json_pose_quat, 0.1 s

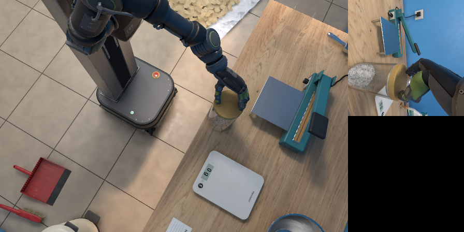R 529 -86 191, 24 -59 -78, 95 31 5, 55, tips 9 15 112, 19 85 113, 6 87 114, -11 87 111, -28 86 96. Camera 502 -416 981, -13 24 -96, 87 49 1
{"arm": {"position": [0.529, -0.086, 0.191], "rotation": [0.285, 0.558, 0.759, -0.176], "gripper": 0.055, "thumb": [0.009, 0.015, 0.112], "index": [0.019, 0.085, 0.113], "middle": [0.006, 0.087, 0.114], "ring": [-0.011, 0.087, 0.111], "little": [-0.028, 0.086, 0.096]}}

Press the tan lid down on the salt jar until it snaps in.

{"arm": {"position": [0.530, -0.090, 0.168], "rotation": [0.269, 0.556, 0.764, -0.186], "gripper": 0.054, "thumb": [0.018, 0.023, 0.112], "index": [0.026, 0.094, 0.111], "middle": [0.006, 0.084, 0.114], "ring": [-0.011, 0.088, 0.111]}}
